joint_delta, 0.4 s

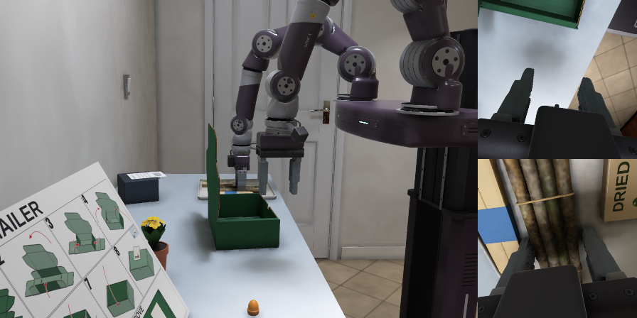R joints 30 50 43 76 -1 11 -26, 378 -375 17, 0 -1 -100, -7 -100 1, 63. L joints -2 17 47 96 0 19 -88, 392 175 163, 1 0 -100, -100 0 -1, 58. Torso joints 855. Base. Camera 639 1087 413, -17 -97 -19, -99 17 1

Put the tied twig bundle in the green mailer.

R496498501502500499504488 B500500500
